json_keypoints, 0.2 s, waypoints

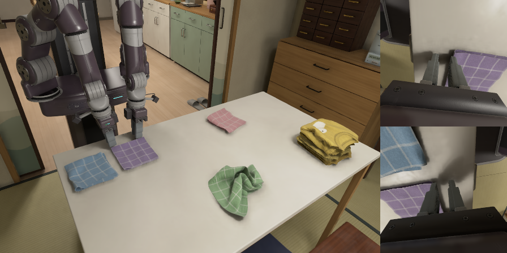R 305 -24 809, 3 11 -99, -100 0 -3, 22. L 304 84 808, 5 -8 -100, 100 1 5, 23. Base. Camera 1127 -213 1420, -69 47 -56, 54 84 4
{"right": {"points": [301.8, -36.3, 928.3, 326.3, -23.6, 809.7, 284.2, -23.6, 808.4]}, "left": {"points": [298.3, 94.3, 927.6, 325.5, 84.5, 809.2, 282.8, 84.1, 807.2]}, "base": [0.0, 0.0, 0.000]}

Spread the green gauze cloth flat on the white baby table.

{"right": {"points": [305.6, -37.6, 940.7, 330.6, -25.4, 821.7, 284.5, -25.3, 820.9]}, "left": {"points": [301.9, 96.6, 939.9, 329.2, 86.4, 821.3, 283.4, 86.0, 819.6]}}
